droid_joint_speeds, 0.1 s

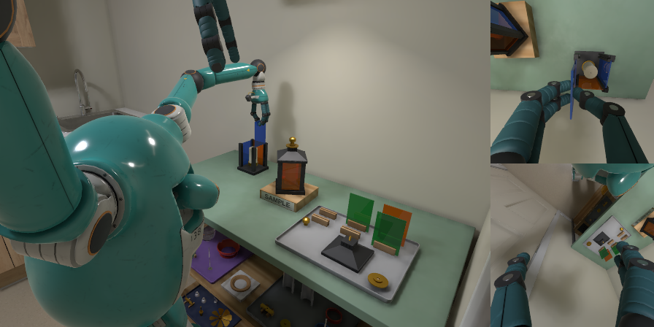R joints -6 146 82 88 -38 115 152, 237 -178 550, 25 0 -97, 0 100 0, 126, tips 0 -75 146, 12 74 147, -12 74 147. L joints 107 114 -98 69 -71 95 114, 316 674 246, 6 -7 -100, -72 69 -9, 0, tips 0 8 145, 12 -7 146, -12 -6 146. Torso joints 478. Base. Camera 278 -582 561, -2 92 -38, 100 2 0

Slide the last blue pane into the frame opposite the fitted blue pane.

[0.00, 0.00, 0.00, 0.00, 0.00, 0.00, 0.00, 0.00, 0.000, 0.000, 0.000, 0.000, 0.000, 0.000, 0.000, 0.000, 0.000, -0.06, 0.00, -0.05, 0.06, 0.05, -0.12, 0.02, 1.00, 0.000, 0.000, 0.000, 0.000, 0.000, 0.000, 0.000, 0.000, 0.000, 0.000, 0.000, 0.000, 0.00]
